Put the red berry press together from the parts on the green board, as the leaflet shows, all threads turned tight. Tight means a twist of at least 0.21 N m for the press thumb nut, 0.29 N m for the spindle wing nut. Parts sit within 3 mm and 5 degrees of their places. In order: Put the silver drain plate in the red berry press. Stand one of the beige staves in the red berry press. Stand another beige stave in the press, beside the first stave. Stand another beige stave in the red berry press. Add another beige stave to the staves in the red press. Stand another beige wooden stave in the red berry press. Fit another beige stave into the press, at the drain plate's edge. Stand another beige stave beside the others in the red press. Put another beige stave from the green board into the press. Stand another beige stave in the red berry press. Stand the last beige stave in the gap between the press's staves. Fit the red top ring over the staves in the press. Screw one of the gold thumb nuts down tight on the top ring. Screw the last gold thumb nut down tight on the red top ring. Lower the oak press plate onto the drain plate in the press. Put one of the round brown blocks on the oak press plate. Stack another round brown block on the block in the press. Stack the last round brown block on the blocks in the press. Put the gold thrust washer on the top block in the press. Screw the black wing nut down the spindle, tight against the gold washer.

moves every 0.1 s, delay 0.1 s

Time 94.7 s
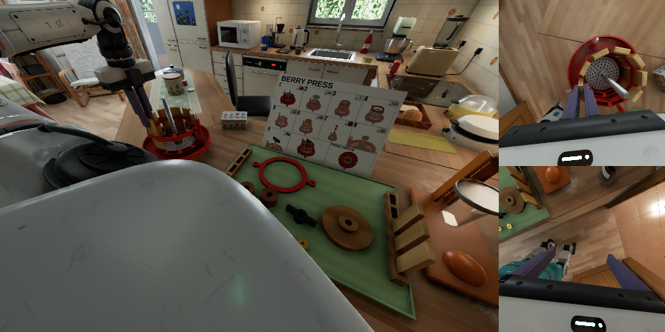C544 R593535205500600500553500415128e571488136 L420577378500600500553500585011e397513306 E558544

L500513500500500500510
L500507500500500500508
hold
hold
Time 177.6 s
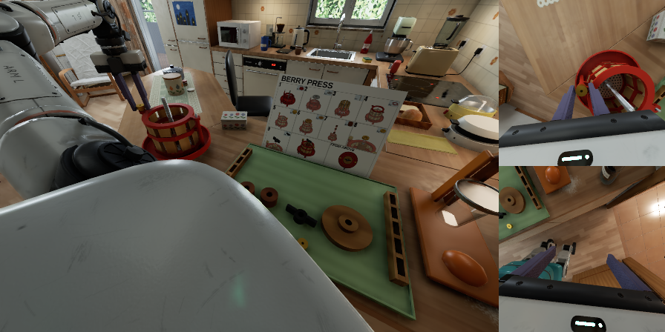C544 R593535205500600500553500415128e571488136 L404573401500600500596500529033e409514326 E558544

L500500500500449500500
L500500500500449500500
L500499500500448500500
L500500500500448500500e502496500
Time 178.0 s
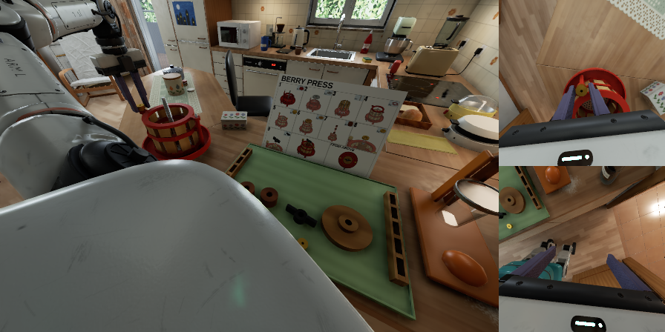C544 R593535205500600500553500415128e571488136 L404573401500600500548500588033e410511326 E558544

L500500500500448500500
L500500500500452500500
L500500500500470500500
L500500500500489500500
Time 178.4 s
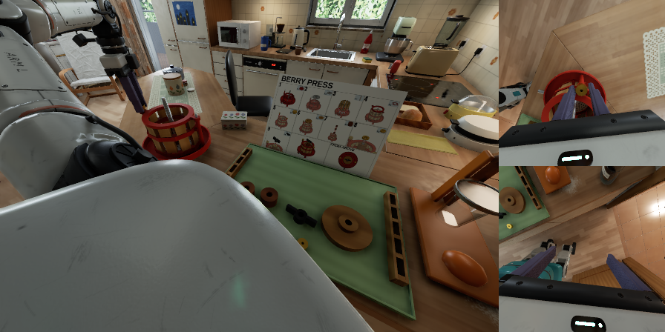C544 R593535205500600500553500415128e571488136 L404573401500600500478500598033e411508326 E558544

hold
L500500500500501500482
hold
hold
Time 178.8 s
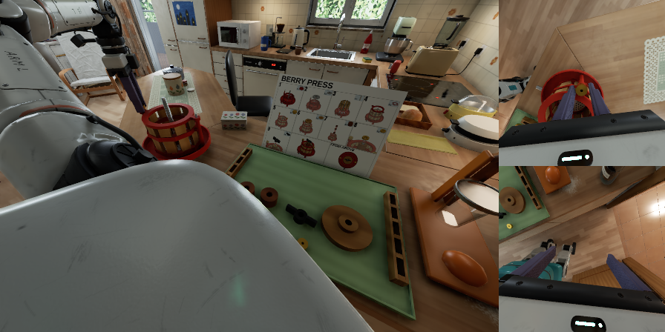C544 R593535205500600500553500415128e571488136 L404573401500600500474500597033e411508326 E558544

hold
L500500500500503500500
L500500500500522500500
L500500500500542500500
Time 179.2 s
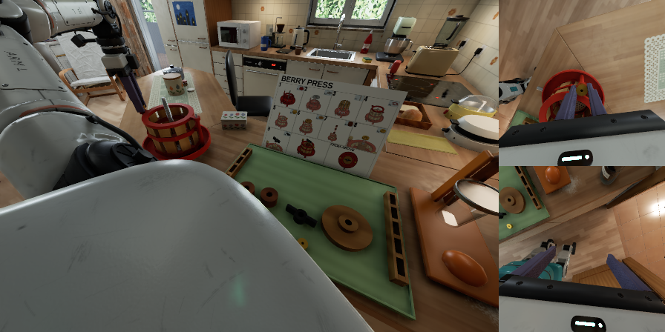C544 R593535205500600500553500415128e571488136 L404573401500600500480500598026e411508326 E558544

L500500501500550500500
L500500501500552500500e496509501
L500500501500553500500
L500500501500552500500
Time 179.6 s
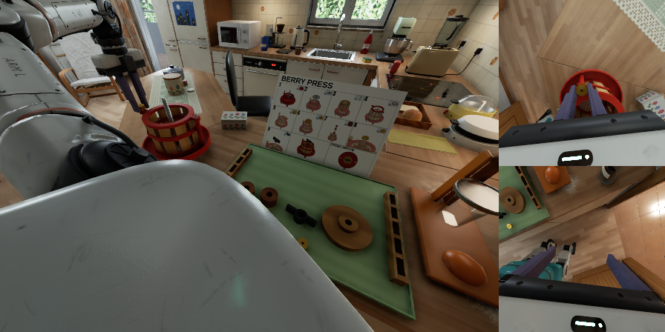C544 R593535205500600500553500415128e571488136 L404574401500600500553500585026e410511326 E558544

L500500501500552500500
L500500501500553500500
L500500501500553500500
L500500501500552500500
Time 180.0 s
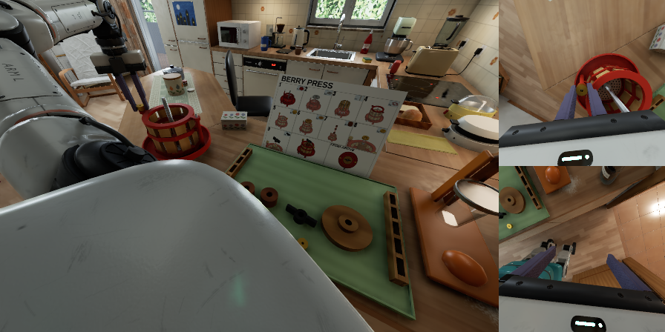C544 R593535205500600500553500415128e571488136 L404574401500600500598500522026e409513326 E558544

L501500502500552500500
L501500502500552500500e498509501
L501500502500552500500
L501500501500553499500
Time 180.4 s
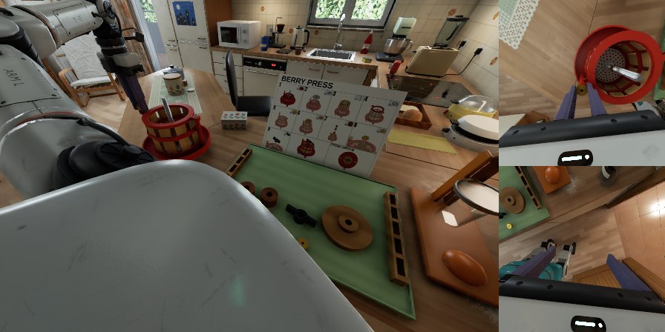C544 R593535205500600500553500415128e571488136 L404574401500600500585500447026e408515326 E558544

L501500501500553499500
L501500501500553499500
L502500501500552500500
L502500501500550500500
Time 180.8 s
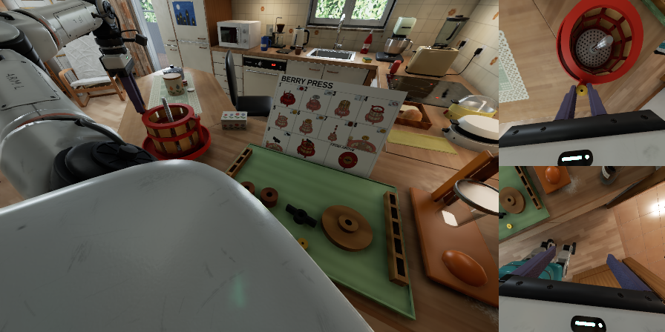C544 R593535205500600500553500415128e571488136 L404574401500600500521500402026e407517327 E558544

L502500501500542499500
L502500501500534499500
L502500500500530500500
L502500500500529500500
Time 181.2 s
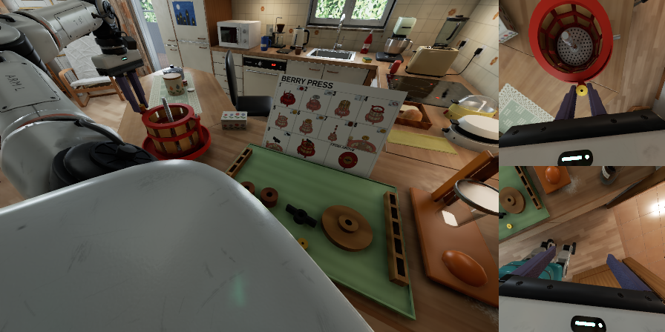C544 R593535205500600500553500415128e571488136 L404574401500600500463500407026e407518327 E558544

L501500500500529500500e499505502
L500500501500528500500
L500500501500528500500
L500500501500526500500
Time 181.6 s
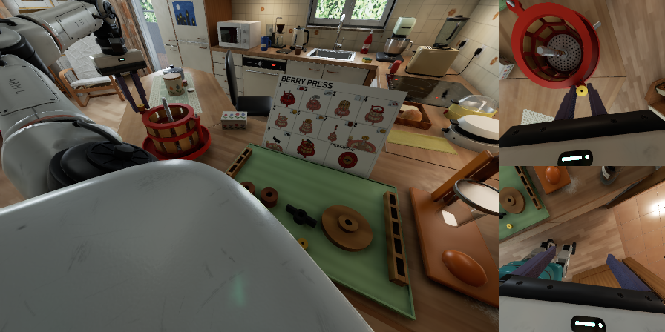C544 R593535205500600500553500415128e571488136 L404574401500600500428500430027e407519327 E558544

L501500500500516500500
hold
hold
L501500500500501500510
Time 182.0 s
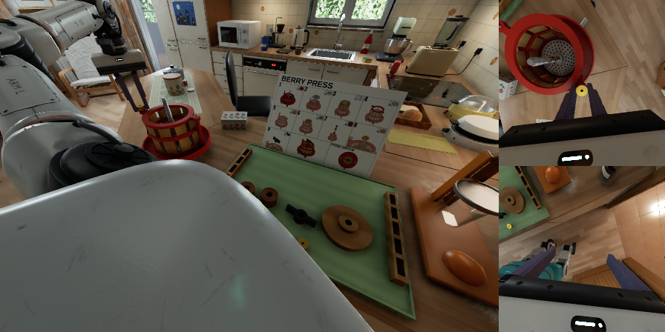C544 R593535205500600500553500415128e571488136 L404574401500600500416500445026e407519327 E558544

L501500500500501500507
hold
hold
hold
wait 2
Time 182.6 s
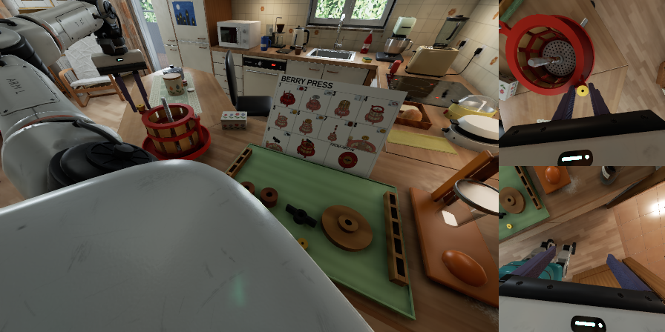C544 R593535205500600500553500415128e571488136 L404574401500600500416500446034e407519327 E558544

hold
L500490500
L501481500
L506476498500498500500
L513474495500495500500
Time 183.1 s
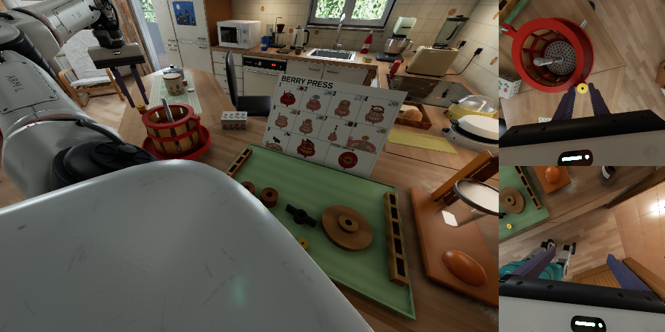C544 R593535205500600500553500415128e571488136 L405568401500600500416500446034e408518327 E558544

L527474490500491500500e503476491
L539478485500488500500e502471486
L546485481500486500500e500477485
L549493480500484499504e498487487
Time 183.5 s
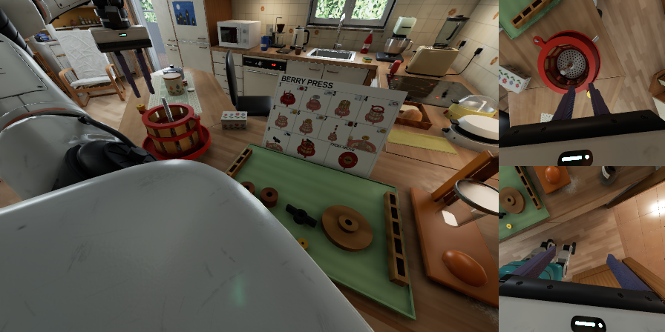C544 R593535205500600500553500415128e571487136 L418558396499600500425500434034e409509324 E558544

L549503479500484499500
L548511478500484499506
L546518477500484498500
L544522477499484498503
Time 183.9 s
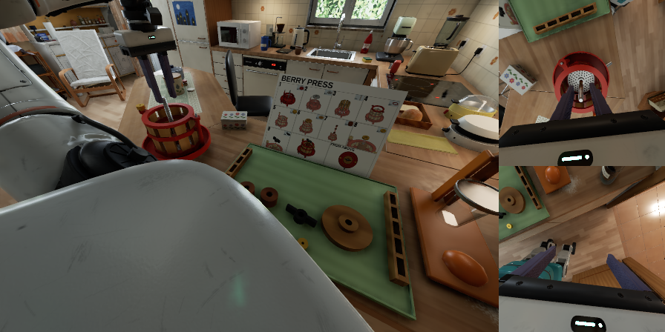C544 R593535205500600500553500415128e571487136 L439560386499600501443500418040e408504319 E558544

L543524476499485498500
L543525476500485499500
L542525475500485499500
L542524473500485499504
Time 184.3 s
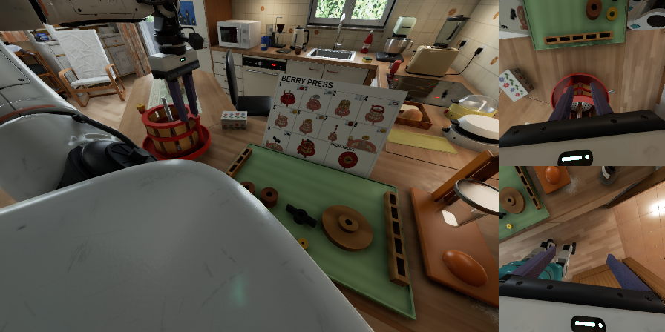C544 R593535205500600500553500415128e571487136 L457570376499600500463500407041e409502318 E558544

L541524473500485499500
L540525472500485499500
L540524471499484499500
L539523470499484499500
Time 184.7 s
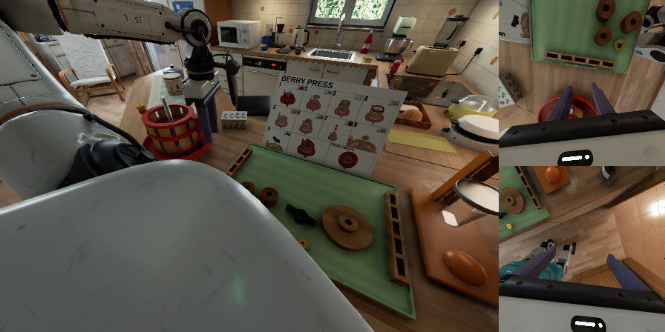C544 R593535205500600500553500415128e571487136 L474581363499600500486500401045e412501322 E558544

L539522469500485498500
L539521468500485498500
L538520467500484499500
L538519465500484499500
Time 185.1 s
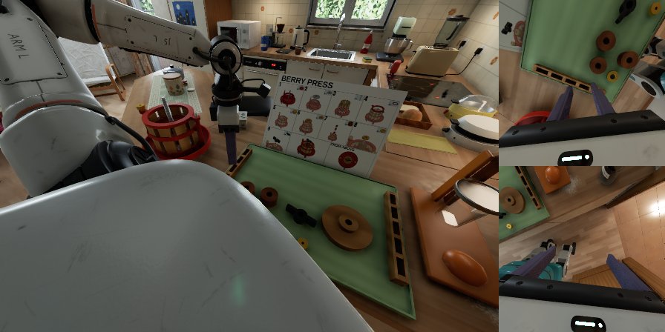C544 R593535205500600500553500415128e571487136 L491590350499600500509500400045e420502331 E558544

L537516465500484499500
L535514465500484499500e539495520
L535513464500484499500e549482513
L536513462500484499500e557475506
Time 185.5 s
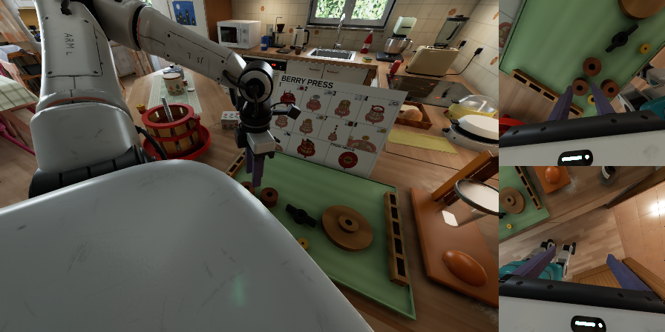C544 R593535205500600500553500415128e571488136 L506597334499600501533501406045e435503341 E558544

L536514460499484498500e561475500
L535513459499484498500e561484498
L533513459499484499500e557498501
L532513458499484499500e554510503
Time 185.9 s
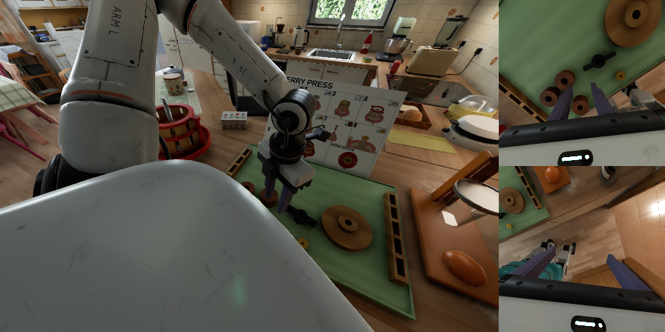C544 R593535205500600500553500415128e571487136 L521603316499600501555501416045e463493342 E558544

L530512460499485498500e549516503
L527510463500487498500e544520503
L521508471500490499500e534519502
L515506480499493499500e522515501
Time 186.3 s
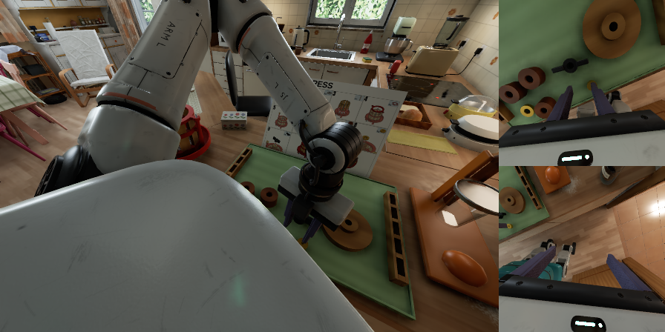C544 R593535205500600500553500415128e571487136 L533608299499600501571501429045e486498342 E558544

L508503490499496499500e510508501
L503500497e502503501
hold
hold
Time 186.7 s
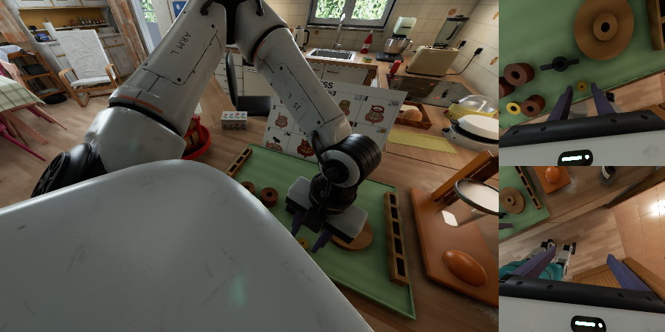C544 R593535205500600500553500415128e571487136 L536609295500600500575500433045e492502342 E558544

L500507500e503506502
L500515500500500500493e506512505
L500517500e507514505
L500514500e505512504
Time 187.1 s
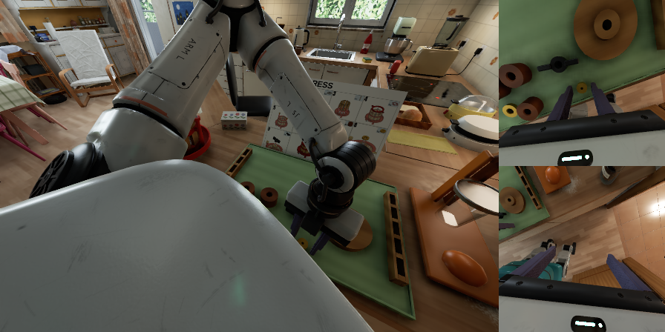C544 R593535205500600500553500415128e571488136 L536613295500600500575500433045e494505343 E558544

L500508500e503507502
hold
hold
L500500500500501500477
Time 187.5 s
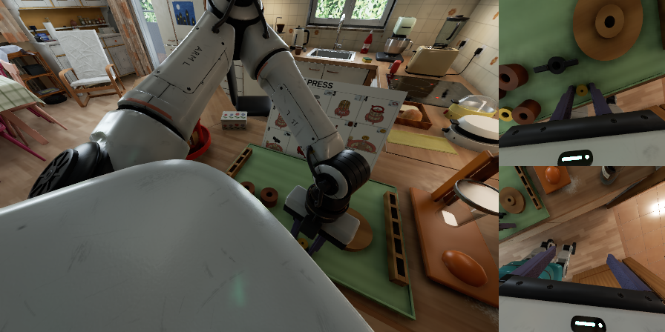C544 R593535205500600500553500415128e571488136 L536616295500600500575500433038e495508344 E558544

hold
hold
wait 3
L500490502500498500500
L498479504500496500500
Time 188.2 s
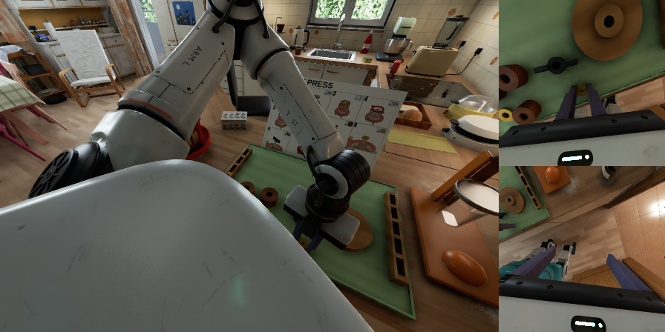C544 R593535205500600500553500415128e571488136 L535616295500600500574500433026e495508344 E558544

L495468510500493500500
L492460516500488500500e462487506
L489456521500485500500e456490506
L486456523500483500500e453492504
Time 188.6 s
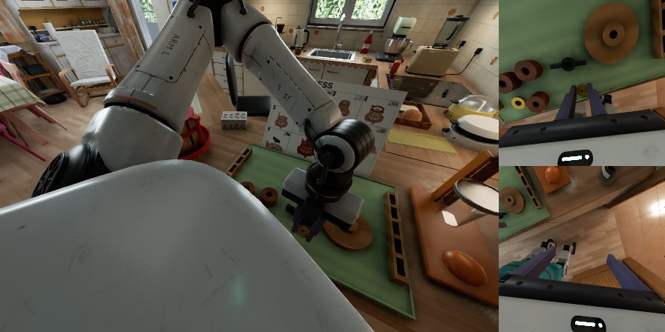C544 R593535205500600500553500415128e571488136 L534603300500600500581500442026e483503346 E558544

L484458525500482501500e455496502
L483461527501482501500e458500501
L481465529501482501500e460505501
L480469530500481501500
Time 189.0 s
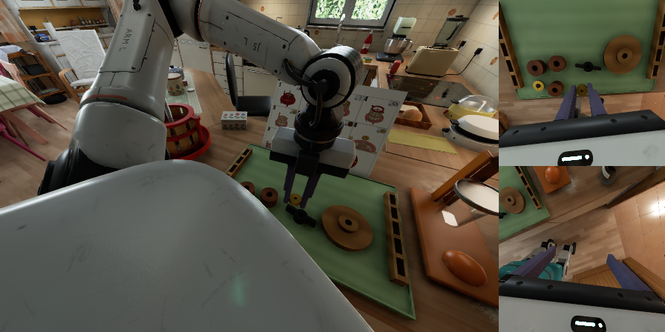C544 R593535205500600500553500415128e571488136 L527585310501600500594499465026e463502347 E558544

L479473531500481501500
L477477532501482501500
L476481532501482502500
L475484532500481502500
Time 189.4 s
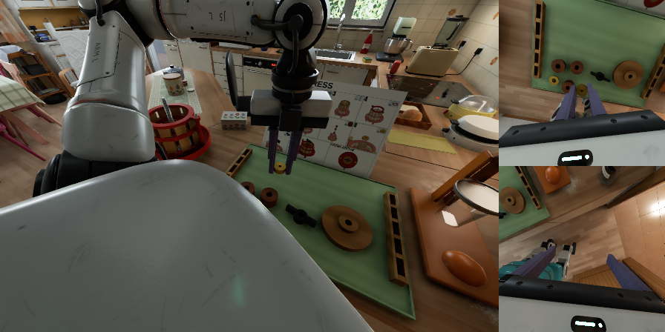C544 R593536205500600500553500415128e571488136 L518573324501600499600499492026e446508348 E558544

L474487533500481501500e476528501
L473489534501481501500e479530501
L472492534501481501500
L473495532501482501500
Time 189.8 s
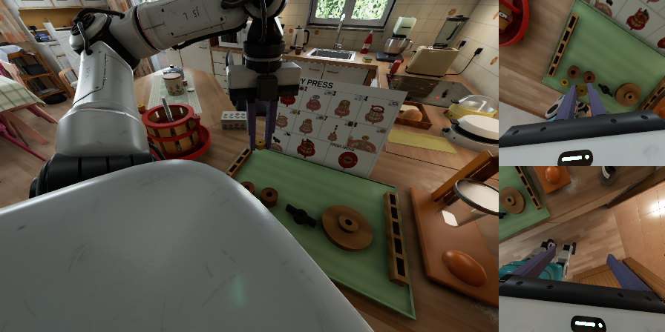C544 R593535205500600500553500415128e571488136 L507566337501600499598499519026e435520348 E558544

L480497523501487501500
L488499514501492502500
L493500509501495502500
L493500508501496501500
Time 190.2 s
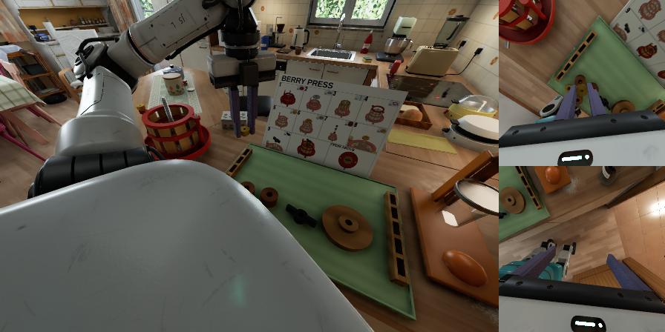C544 R593535205500600500553500415128e571488136 L498565347501600499592500538026e430529348 E558544

L493499508501496500500
L493499508500496500500e494500497
L493499508500495500500e493498496
L493499509500495500500e491497495
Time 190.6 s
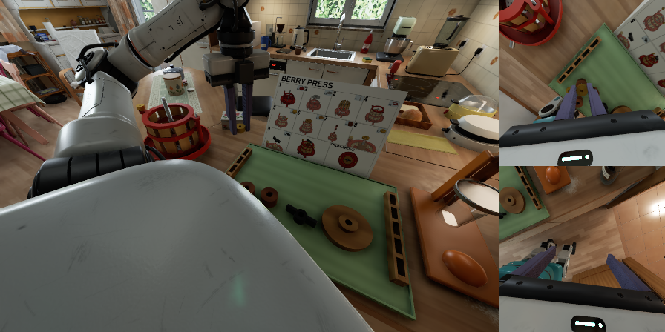C544 R593535205500600500553500415128e571488136 L496565351500600500590500543026e429531347 E558544

L492500509500495500500e491498495
L490500510501495501500e491498495
L489500511501494501500e490493493
L489500511500493500500
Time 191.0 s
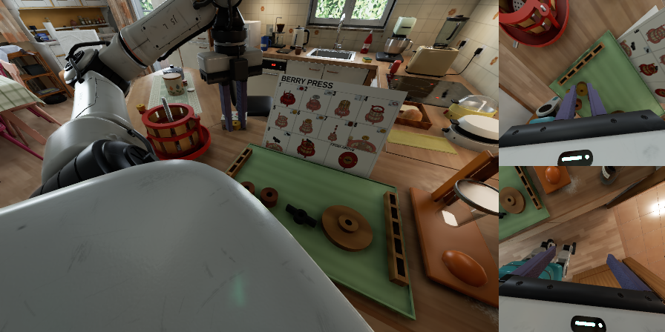C544 R593535205500600500553500415128e571488136 L492564355500600500586500550026e425530345 E558544

L489501511500493500500
L488501511500494500500e487480486
L483501517500490500500e482470478
L474502525500485500500e482465473
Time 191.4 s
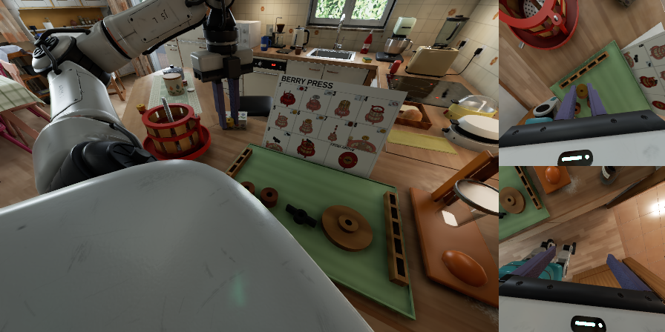C544 R593535205500600500553500415128e571488136 L487565360500600500581500559026e420524340 E558544

L469503531501482500500e486475477
L468503532501482500500
L468503531501482500500
L467504530501482500500
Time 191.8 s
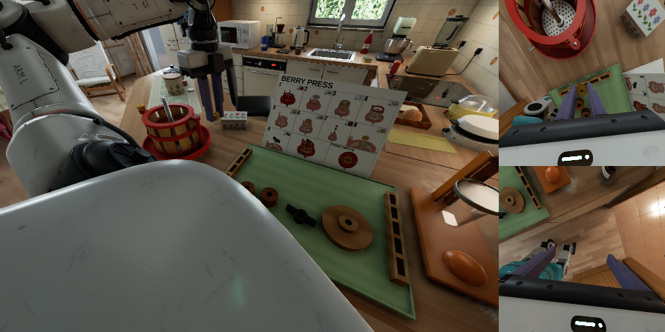C544 R593535205500600500553500415128e571488136 L475566372500600499564500577026e413513331 E558544

L468504527500483501500
L471503525500484501500
L477502520501487501500
L484501514501491501500
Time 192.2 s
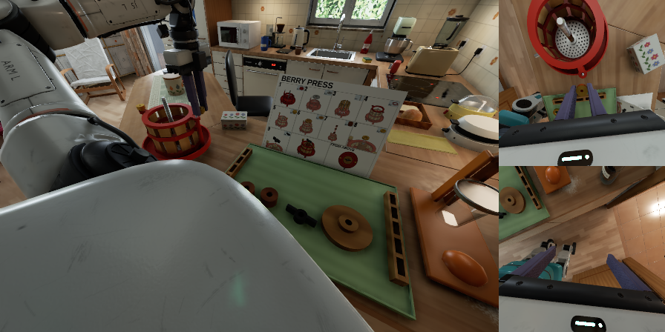C544 R593535205500600500553500415128e571488136 L461568384501600499542500591026e412511329 E558544

L491500507501495500500
L497501502500498500500
hold
hold
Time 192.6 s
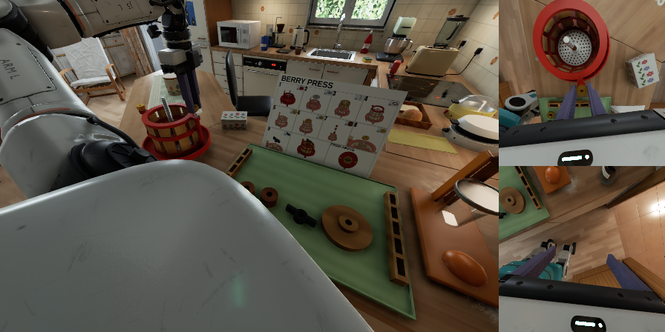C544 R593535205500600500553500415128e571488136 L456568388501600500533500594026e412511328 E558544

L501504500
L501509499
L500510499
L499509500
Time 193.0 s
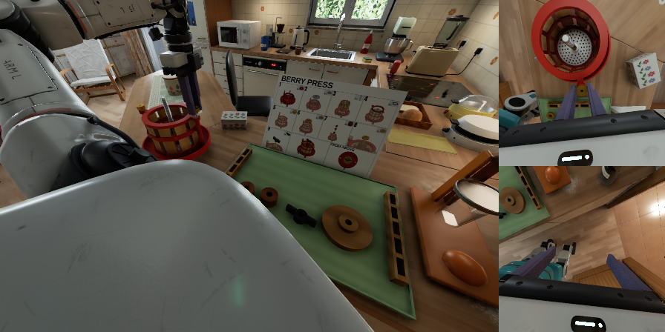C544 R593535205500600500553500415128e571487136 L457570388500600500533500594026e412511328 E558544

hold
L501502500
hold
hold
L501502500500522500500
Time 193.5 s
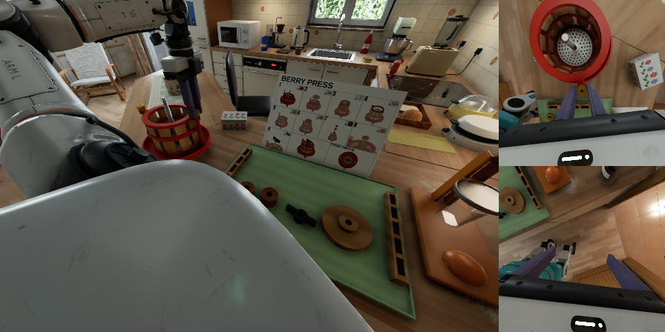C544 R593535205500600500553500415128e571487136 L457572388500600500533500594026e412511328 E558544

L501502501500545500500e497511503
L501502501500554500500
L501502501500554499500
L501502501500554499500
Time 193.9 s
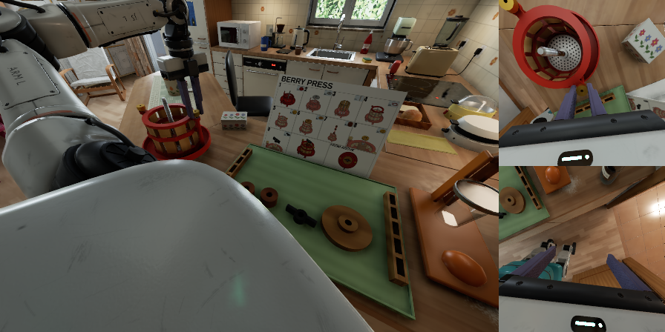C544 R593536205500600500553500415128e571488136 L457573388500600500576500565026e411515330 E558544

L501502501501555500500
L501502501501555499500e498510502
L501502501500554499500
L501502501500554500500
